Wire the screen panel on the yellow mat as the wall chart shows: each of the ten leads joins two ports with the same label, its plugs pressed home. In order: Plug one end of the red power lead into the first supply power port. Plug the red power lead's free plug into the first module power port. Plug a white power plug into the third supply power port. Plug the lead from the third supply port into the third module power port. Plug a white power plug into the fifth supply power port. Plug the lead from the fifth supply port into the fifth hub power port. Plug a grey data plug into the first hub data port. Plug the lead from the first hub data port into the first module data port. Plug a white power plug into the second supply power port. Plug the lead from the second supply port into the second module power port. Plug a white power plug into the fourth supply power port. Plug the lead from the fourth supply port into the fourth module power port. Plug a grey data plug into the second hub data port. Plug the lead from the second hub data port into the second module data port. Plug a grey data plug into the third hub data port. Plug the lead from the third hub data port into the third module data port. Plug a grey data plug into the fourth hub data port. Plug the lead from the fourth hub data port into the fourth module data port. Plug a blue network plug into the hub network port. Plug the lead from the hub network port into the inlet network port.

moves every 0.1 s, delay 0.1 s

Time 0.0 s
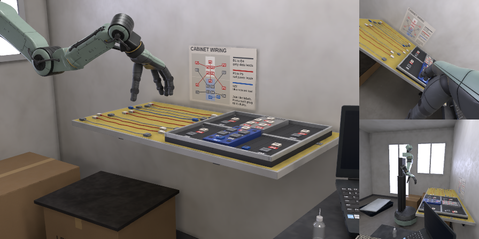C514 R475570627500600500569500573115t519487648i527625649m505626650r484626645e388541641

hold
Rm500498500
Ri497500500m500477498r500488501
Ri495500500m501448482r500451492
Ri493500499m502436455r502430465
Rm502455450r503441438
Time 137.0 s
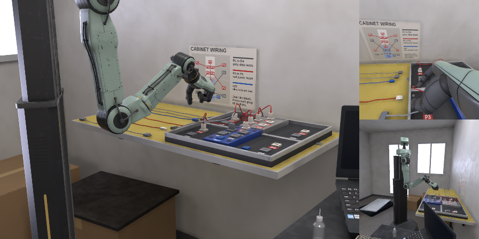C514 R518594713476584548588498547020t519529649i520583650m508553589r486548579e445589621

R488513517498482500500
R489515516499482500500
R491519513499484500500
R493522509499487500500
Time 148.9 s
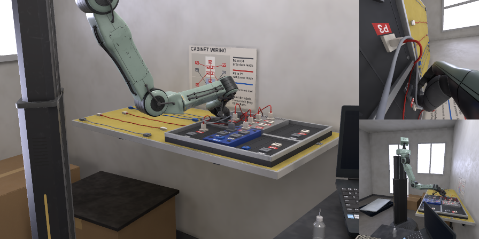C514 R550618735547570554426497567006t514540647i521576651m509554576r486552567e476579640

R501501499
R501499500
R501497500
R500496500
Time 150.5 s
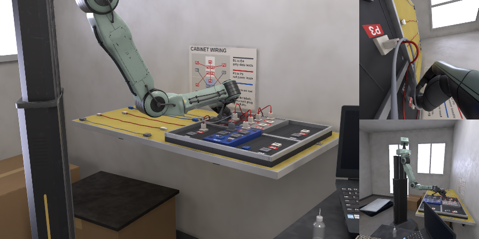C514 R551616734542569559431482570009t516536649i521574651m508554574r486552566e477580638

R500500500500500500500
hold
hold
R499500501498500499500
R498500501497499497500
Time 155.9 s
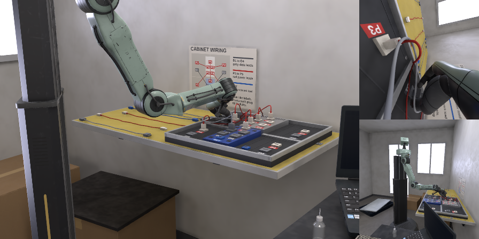C514 R551619735546572552431492572020t521529649i520583650m508552589r487548579e476580640

R501499502496497496500t499500500
R501499502496497495500t498502500
R500500501496497495500
R500500501497497496500t498502500
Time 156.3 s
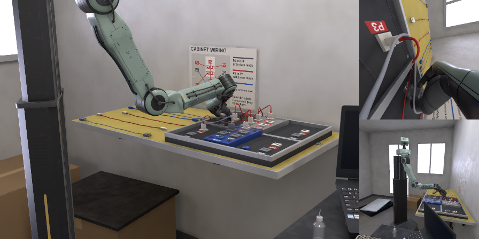C514 R551619736549572550428502569020t521529649i520583651m508552589r486549580e476579641

R500499502497497496500
R500499502496498496500
R500500501497499497500
hold
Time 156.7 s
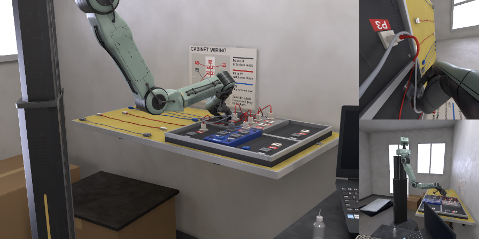C514 R551618736551571548426509566018t520530649i520583651m508552589r486549580e476578643

hold
hold
Rt500503500i501494500
Rt500505500i501493500
Ri501493500
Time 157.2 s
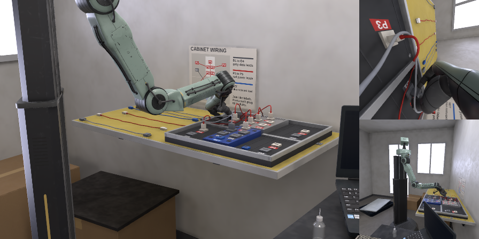C514 R551618736552571547426510566017t520531649i520582651m508552589r486549580e476578643

Rt500505500i501493500
Rt500499500i501493500
Rt500508498i501490497
Rt502525492i504474490m500500497r500500497
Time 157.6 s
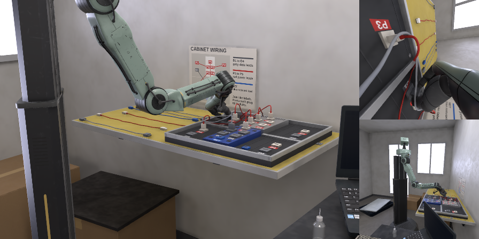C514 R551618736552571547426510566010t519534649i521575651m508552589r486549580e476578643

Rt504540485i507462482m500500496r500500496
Rt505543482i508459479
Rm500500496r500500497
Rm500500496r500500497
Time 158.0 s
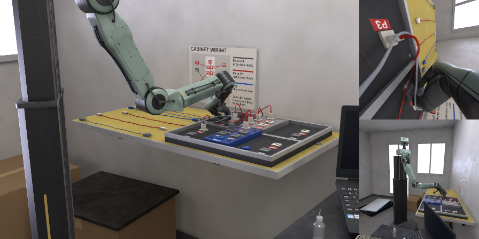C514 R551618737552571547426510566008t519536649i521573650m508552586r486549576e476578643

Rm500500496r500500497
Ri508458479m500500496r500501497
Rm500500496r500501497
hold
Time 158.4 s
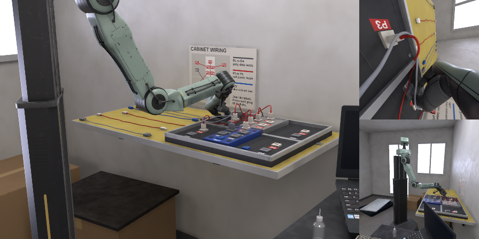C514 R551618737552571547426510566007t519537649i521573651m508552581r486549572e476578643

Rt506542482m500501497r500501497
hold
R501500500501500501500
R501500499502501503500m500501499r500501498
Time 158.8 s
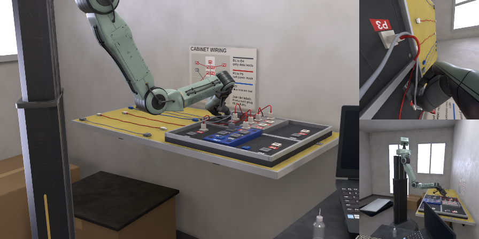C514 R551618736552571548426510566007t519537649i521574651m508553577r486550569e476578643

R501500499503501503500
R501500499503502503500
R501500499503502504500
R501501499503502504500
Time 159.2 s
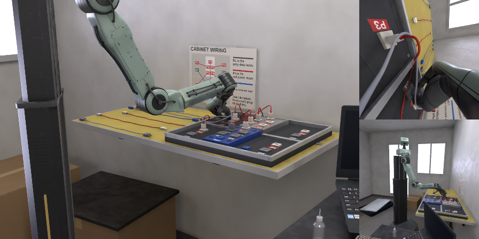C514 R551618736549572549427503568008t518537649i521574651m508554576r486551567e477579642

R502502499504502505500
R503505499505503506500
R503508500504502504500
R502510500501501502500
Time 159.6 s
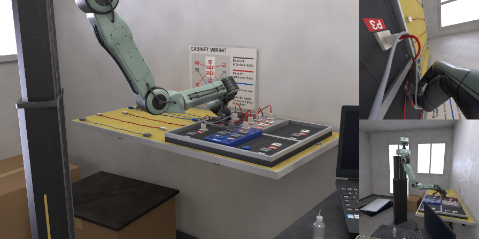C514 R552619736546572552429494570008t517537648i521574651m508554576r486551567e478578641

R501511500
hold
hold
hold
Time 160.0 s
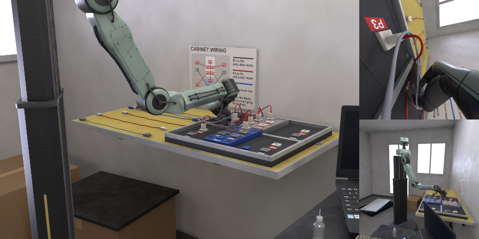C514 R552620736545572553430492571007t515538648i521574651m508554576r486551567e478578641

R501506500499499499500
R500504500497498497500
R500502501495498496500
R499501501496498496500
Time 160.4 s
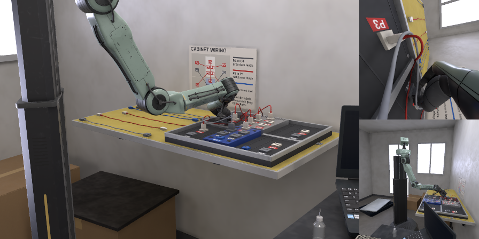C514 R552620736546572552429495570008t516538648i521574651m508554576r486551567e478578641

R499500500
R500500500499499499500
hold
hold
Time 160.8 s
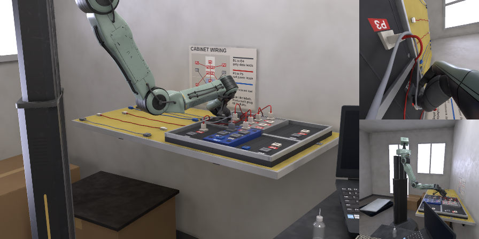C514 R551619736547572551427499569008t518537648i521574651m508554576r486551567e477578642

Rt506537485i508461481m500499501r500500501
Rt504521493i504478491m500501504r500498506
R500500500t502501499i500500498m500497508r500498510
Rt502493500i499508499m500499507r500500508
Rt502493500i499509499r500499507
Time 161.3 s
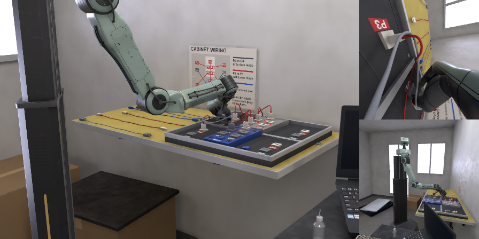C514 R552619736548572551427500569009t518536648i521576650m508552582r486549575e477578642

Rt502493500i499508500m500500503
Ri500503500m500500503
Ri500499501
Rt500498501m499500503
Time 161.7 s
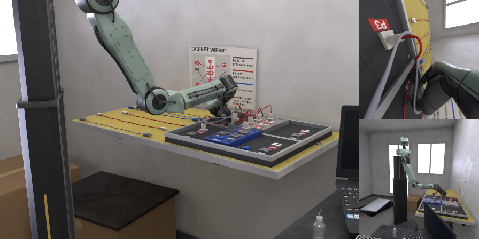C514 R551619736548572551427500569020t520529648i520584650m508552586r486548580e477578642

R500500499t499499501
R500499499m500500502
hold
R500499499
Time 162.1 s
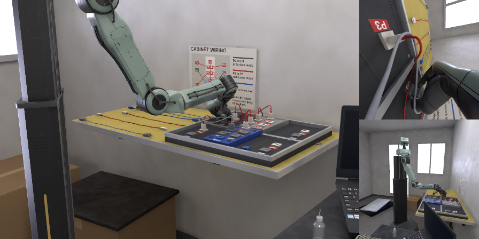C514 R551619736548572551427500569020t520528649i520583650m508552589r486548580e477578642

Rt500501500
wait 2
R496495497
R493489493
R491482491t499501500
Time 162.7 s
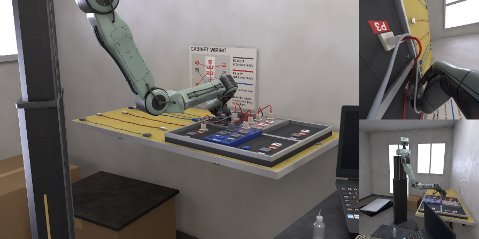C514 R551619736548572551427500569019t520529649i520582650m508552589r486548580e476579641

R489476492500502500500
R484482497499508499500
R479491504499514498500
R478497507500518498500
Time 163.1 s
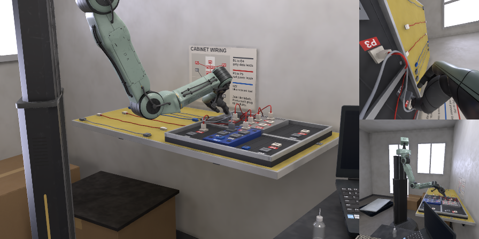C514 R546610732551572548431501572018t519530649i520582650m508552589r486548580e470582638

R480499507501518497500t501500500
R481500507501518497500
R482500507500518497500
R482501507500518497500
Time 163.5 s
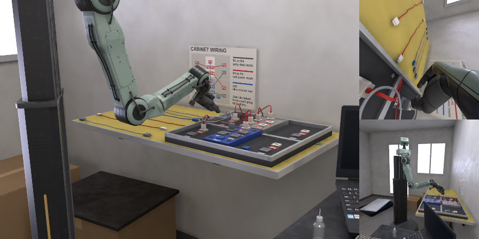C514 R538609734563570534450502587018t519530649i520582650m508552589r486548580e457586634

R482502507501517497500
R482502508500517497500
R482501508500518497500
R482501508500518497500
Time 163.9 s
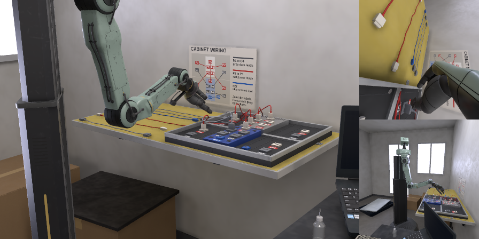C514 R530610737573567513479504598018t520530649i520582650m508552589r486548580e450588633

R482502507500517497500
R483502508500517497500
R484503508500518497500
R484503508500518497500
